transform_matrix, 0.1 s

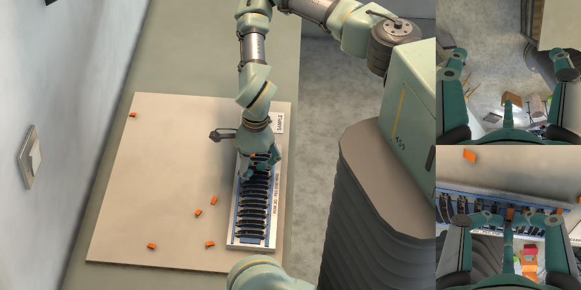R 301 -311 875, 1 1 -100, -70 -71 -2, 18, tips 0 -18 133, 15 9 133, -14 8 132. L 522 292 1106, 0 0 -100, 0 -100 0, 142, tips 0 82 147, 71 -41 147, -71 -41 147. Base. Camera 722 750 2113, -21 -67 -71, -95 31 -1
right matrix: 0.709 -0.705 0.011 0.301 -0.705 -0.709 0.015 -0.311 -0.002 -0.018 -1.000 0.875; gripper: 0.018; thumb: 0.000 -0.018 0.133; index: 0.015 0.009 0.133; middle: -0.014 0.008 0.132
left matrix: 1.000 0.000 -0.002 0.522 0.000 -1.000 0.000 0.292 -0.002 0.000 -1.000 1.106; gripper: 0.142; thumb: 0.000 0.082 0.147; index: 0.071 -0.041 0.147; middle: -0.071 -0.041 0.147
base: 0.000 0.000 0.000

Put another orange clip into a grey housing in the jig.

right matrix: 0.890 -0.456 0.003 0.327 -0.456 -0.890 0.014 -0.305 -0.004 -0.013 -1.000 0.882; gripper: 0.019; middle: -0.015 0.009 0.133
left matrix: 1.000 0.000 -0.002 0.522 0.000 -1.000 -0.001 0.292 -0.002 0.001 -1.000 1.106
